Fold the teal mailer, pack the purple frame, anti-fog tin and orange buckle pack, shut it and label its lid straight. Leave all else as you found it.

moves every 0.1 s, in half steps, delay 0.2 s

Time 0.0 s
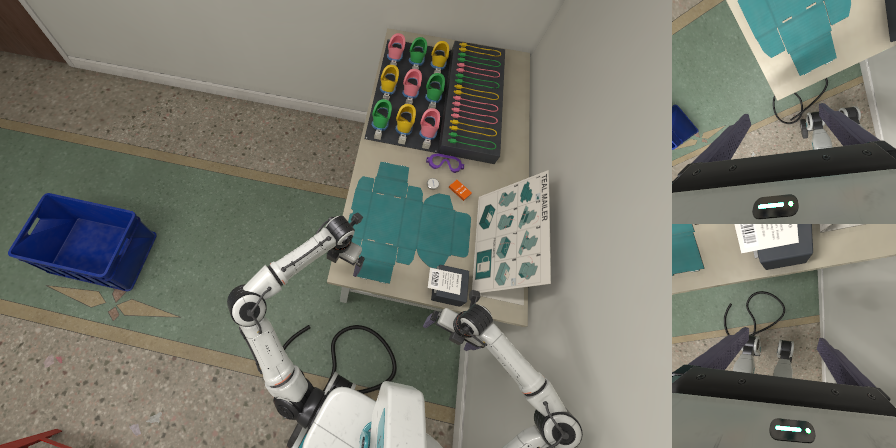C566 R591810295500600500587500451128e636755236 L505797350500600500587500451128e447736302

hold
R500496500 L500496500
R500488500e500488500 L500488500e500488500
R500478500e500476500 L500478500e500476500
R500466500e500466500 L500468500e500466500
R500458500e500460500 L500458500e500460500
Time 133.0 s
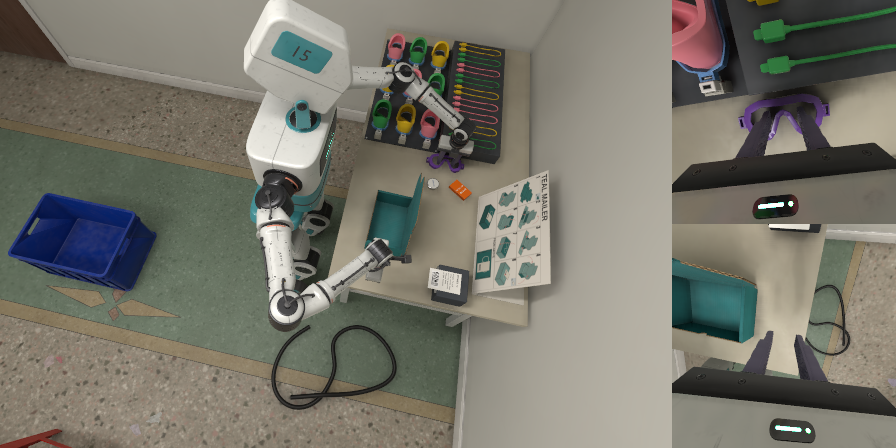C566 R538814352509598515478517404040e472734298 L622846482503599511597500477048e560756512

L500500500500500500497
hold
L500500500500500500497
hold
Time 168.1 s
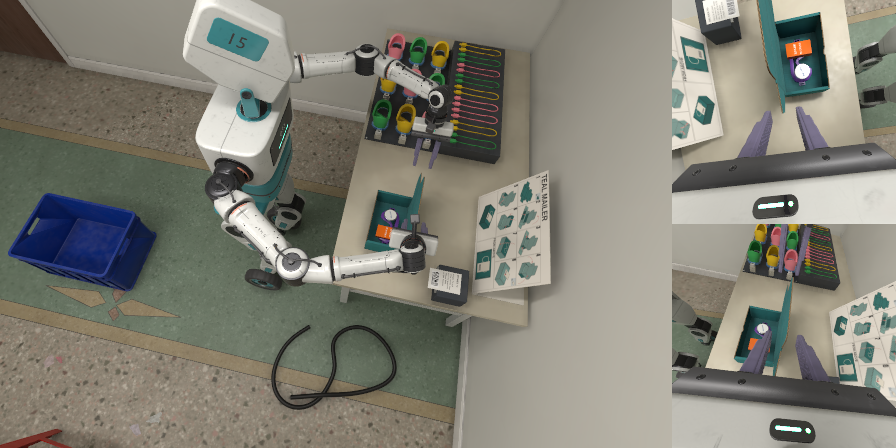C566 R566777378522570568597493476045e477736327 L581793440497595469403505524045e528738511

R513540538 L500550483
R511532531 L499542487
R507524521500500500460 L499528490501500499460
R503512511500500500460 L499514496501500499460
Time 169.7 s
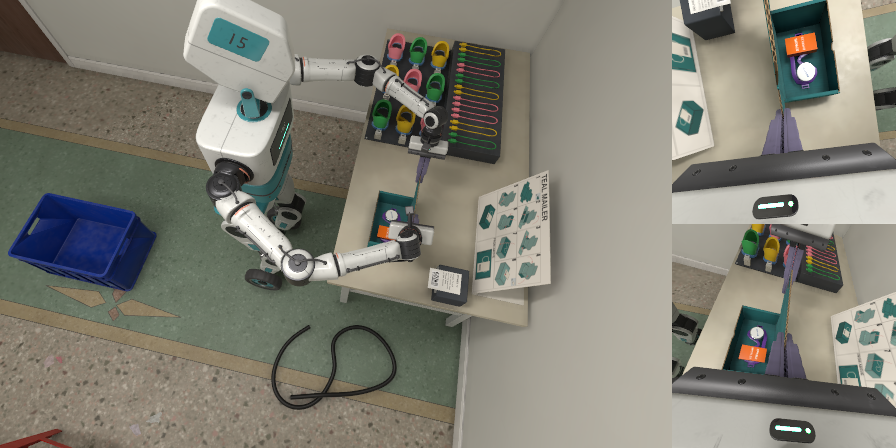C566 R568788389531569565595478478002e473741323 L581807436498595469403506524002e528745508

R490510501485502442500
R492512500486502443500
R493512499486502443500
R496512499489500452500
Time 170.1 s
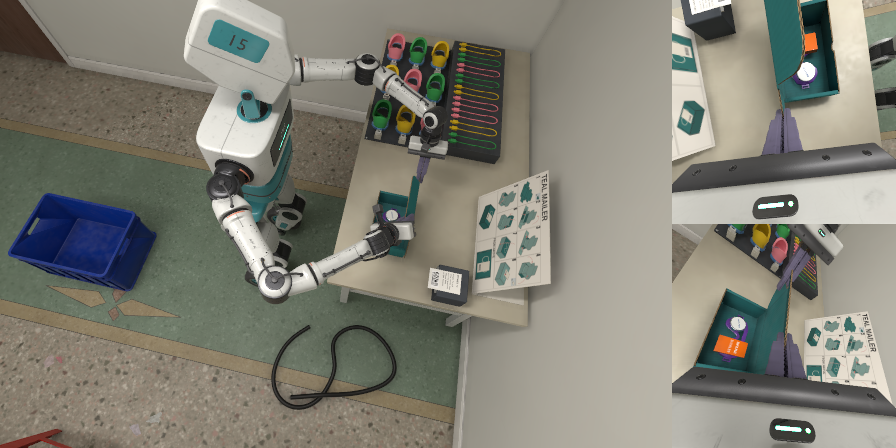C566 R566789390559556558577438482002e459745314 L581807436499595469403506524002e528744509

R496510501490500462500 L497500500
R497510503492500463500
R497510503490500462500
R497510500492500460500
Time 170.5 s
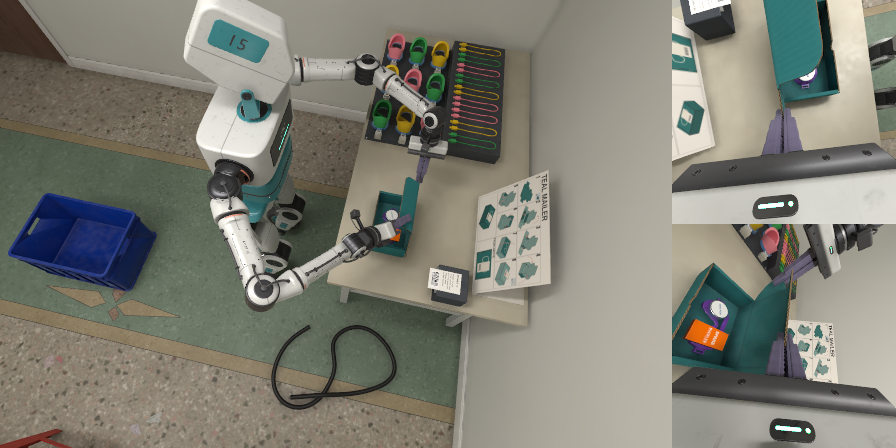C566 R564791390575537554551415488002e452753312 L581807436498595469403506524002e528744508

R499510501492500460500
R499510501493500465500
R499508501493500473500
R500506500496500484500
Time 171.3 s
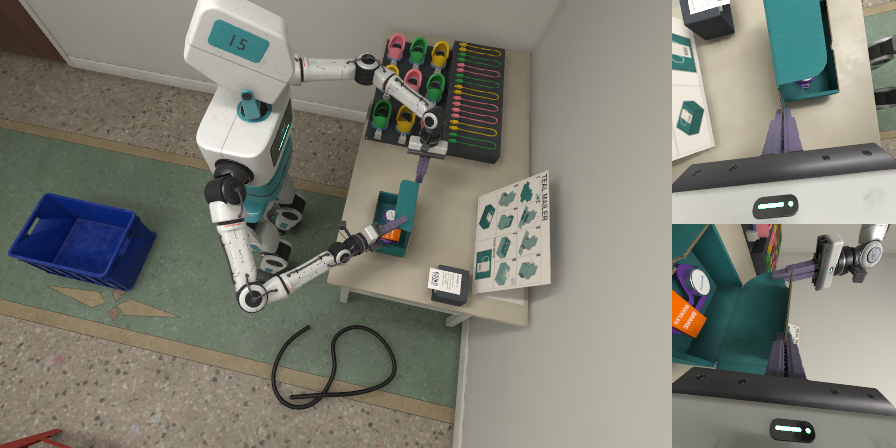C566 R563793390584512552517402496002e443774316 L581807436498595469403506524002e528744509

R500492497508500534500
R499494493508500534500e531402489
R499490490508502534520
R497488489506502531500e523414500
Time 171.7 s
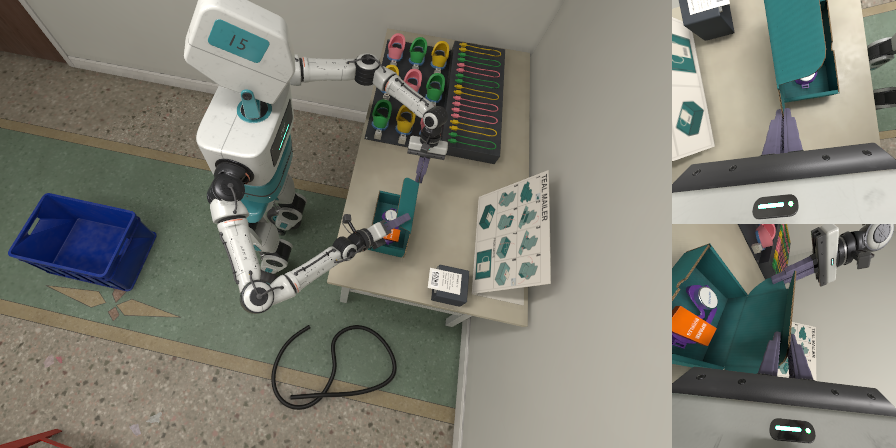C566 R564791390578531554542410490027e451753311 L581807435498595469403506524002e528744508

R494486486504502527500
R490484487507500524500
R487482487507498524500
R487480487507498524500
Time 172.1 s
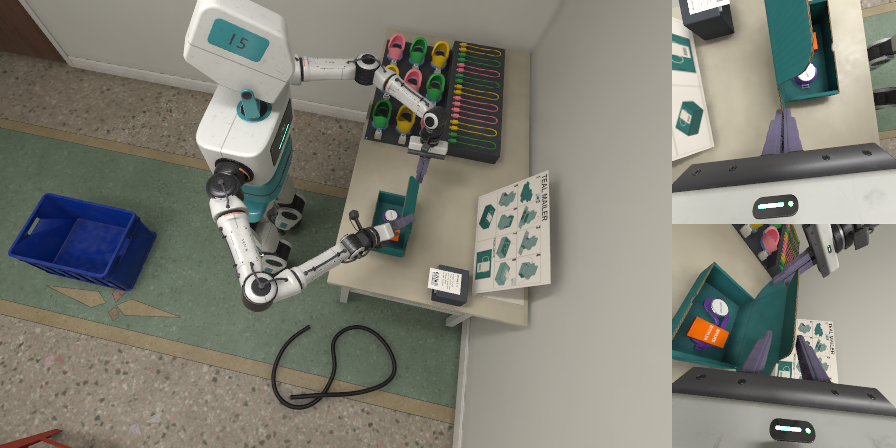C566 R563789387571545555561422485045e453740311 L581807436498595469403505524002e528744508

R476466465507500530500
R459448439507502535500e470472490
R469466432497508545500
R492508438483516557500
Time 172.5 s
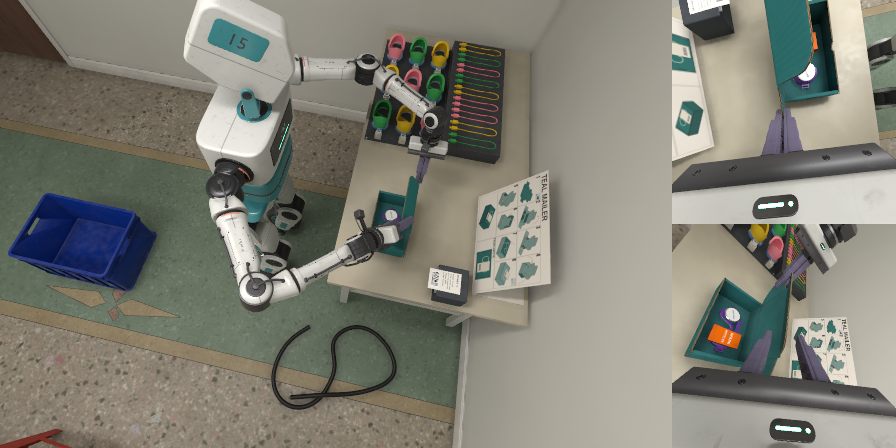C566 R558782381560555558576437482045e449737309 L581807436498595469403505524002e528743508

R510538439473520564500
R516548439470522564500
R524562456473522555500e604470571
R534576480476518547500e609488587
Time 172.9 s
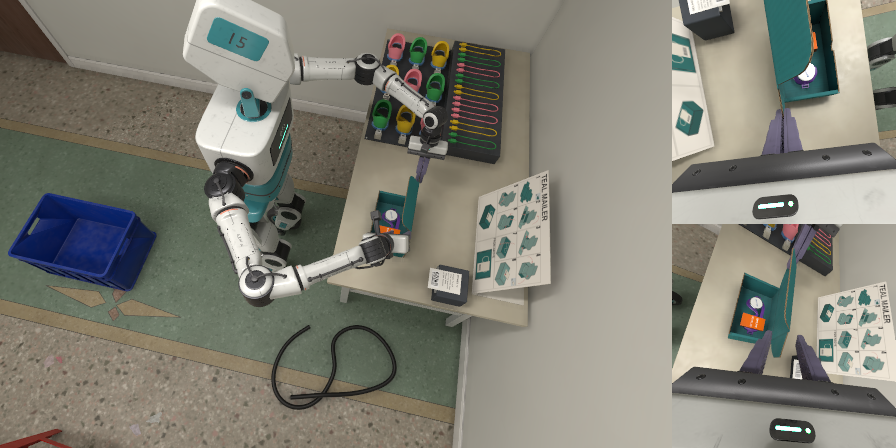C566 R556784367536582544593471477045e463728317 L581807436498595469403505524002e528743508

R531580500484512530500
R520574514491506511500
R510560513
R507542510499500499500
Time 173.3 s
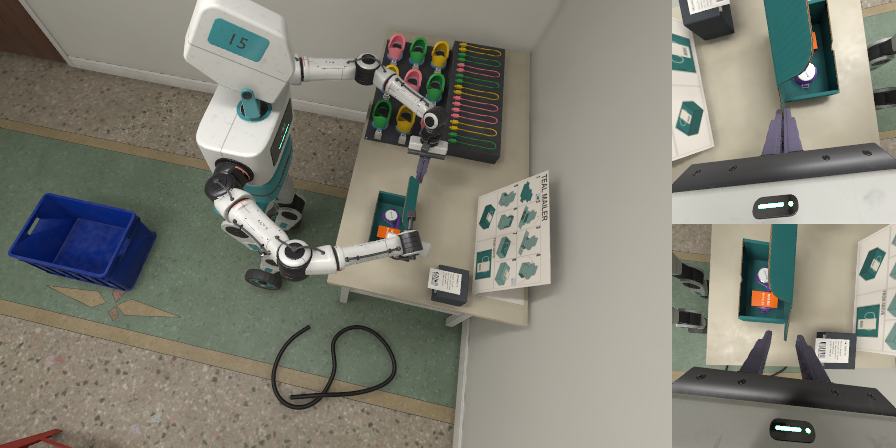C566 R562799364514595529595495470045e480730330 L581807436497595469403505524002e528743508

R506524506
R503510503
hold
hold
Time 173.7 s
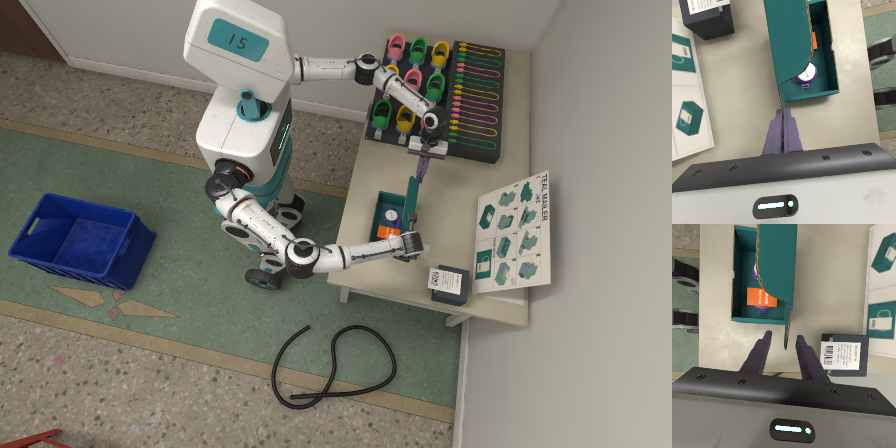C566 R563807366514595528595495470045e481733331 L581807436498595469403505524002e528743508

hold
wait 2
L501500499
hold
hold
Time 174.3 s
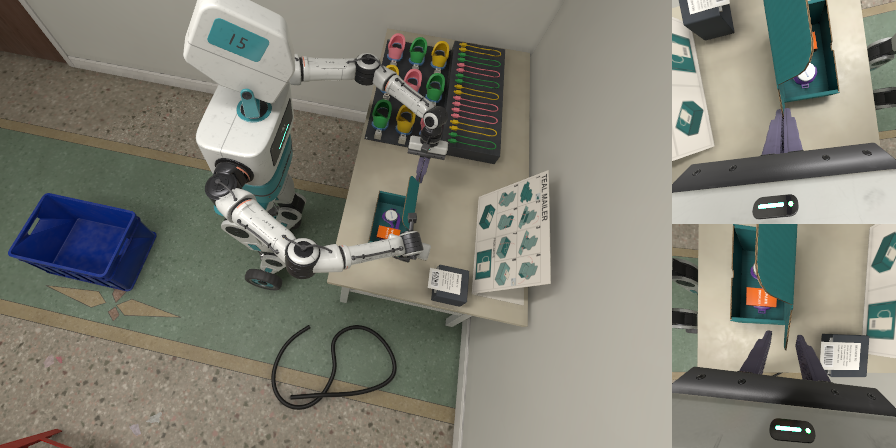C566 R563807366514595528595495469045e481733331 L581807436498595469403505524002e528744508

R500500500500500500460
R500500500500500500460
R500500500500500500460
R500500500500500500460
R500500500500500500480
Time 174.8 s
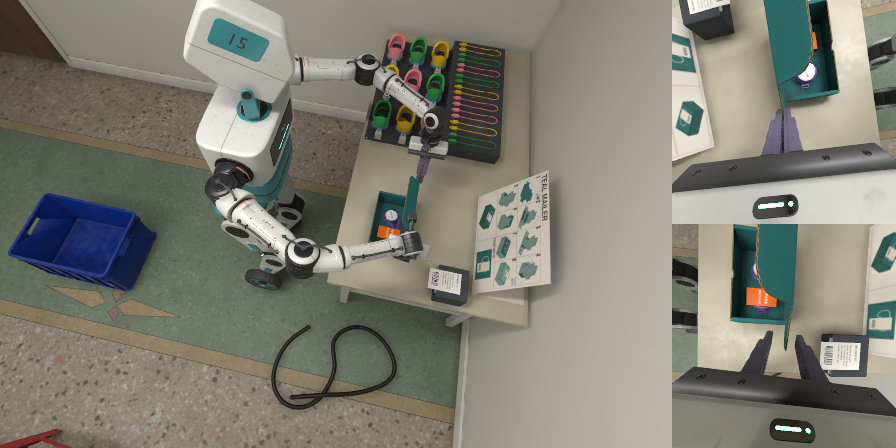C566 R563807366514595528595495469020e481733331 L581807436498595469403505524002e528744508

hold
hold
R496502504500512500500 L496500501499488501500
R492502506501526499500 L489500500497472500500
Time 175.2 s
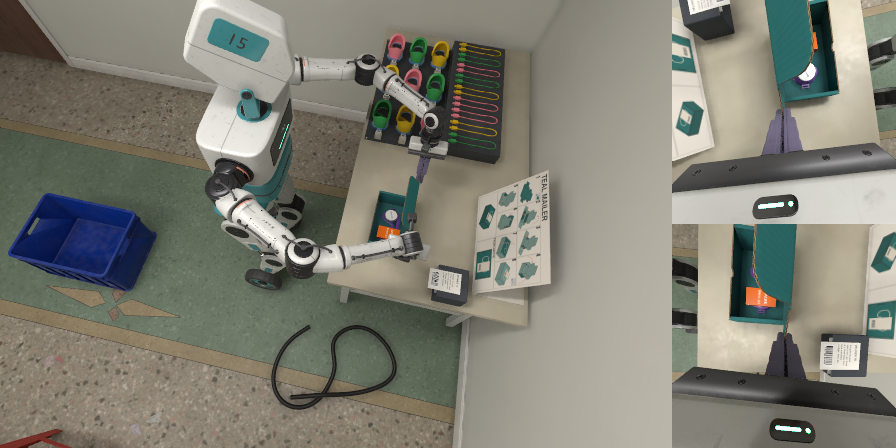C566 R563807366514595528595495469002e481733331 L581807435498595469403505524002e528744508

R486502508503540500500e476480479 L483500500497458500500
R483502511503550500500e473474479 L479500499496448501500
R483502514503556500500e479474484 L479500496496442501500
R482502516504558501500e482472490 L476500493496440501500
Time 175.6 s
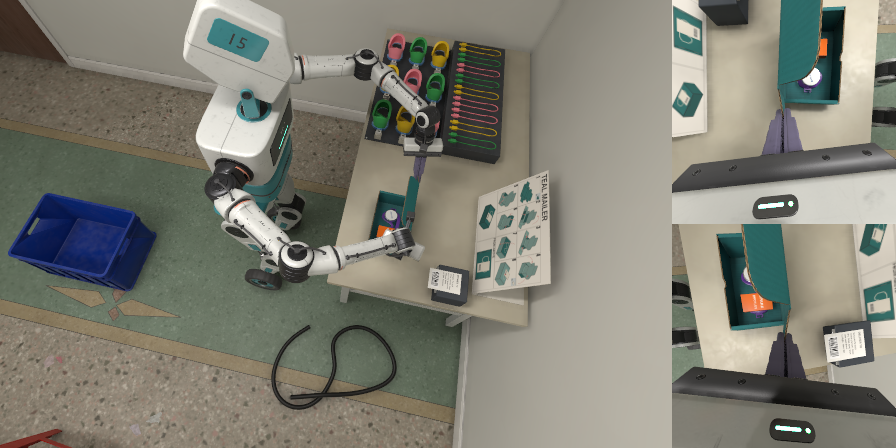C566 R561807367523594524583494444002e476729326 L578808436507595468400506494002e527743516

R483502517504558501500e492470500 L476500490496440501500
R484502518504556501500 L477500489497440503500
R486502520503556500500 L479500487496440501500
R489502520503556500500 L480502486494440500500
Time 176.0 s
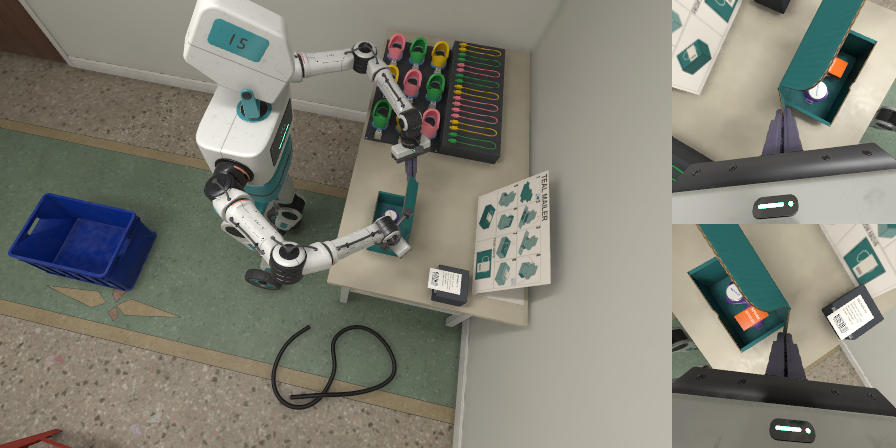C566 R557808371532594515551496414002e473723325 L573808435521594472413504451002e526742521

R490504521503556497500 L482502484496442499500
R491504523503556497500e521474530 L482504484494442497500
R493506521504556496500e523492526 L483504483493442496500
R496506521506556494500e524508521 L484504482493442496500
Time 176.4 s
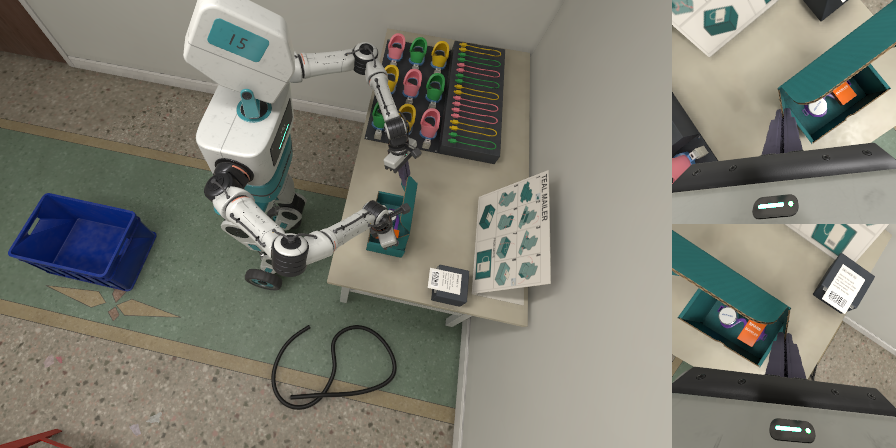C566 R555808375539592501510497401002e475717330 L569808432533592481444503418002e527741517

R497506520504552493500e527504527 L487504482492446494500
R497506517504546493500 L490504484492452494500
R491510511501530487500 L489508491492470489500
R487514504496512482500 L486514500493488482500
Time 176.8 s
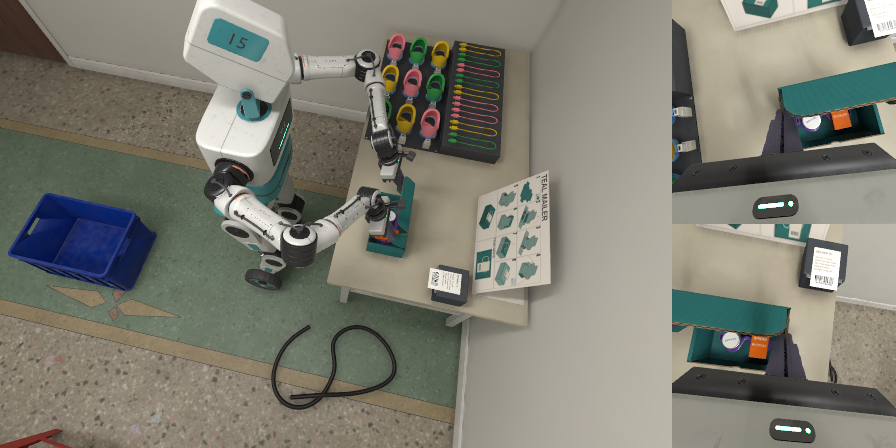C566 R554809380542590488472501404002e481717335 L566809428543590491481500402002e528742508

R482518501493500476500 L483518506494500475500
R482522501492498475500 L482520507494502472500
R482522501490500473500e504546487 L483522506493502470500
R484524501490500473500 L486524506493502470500
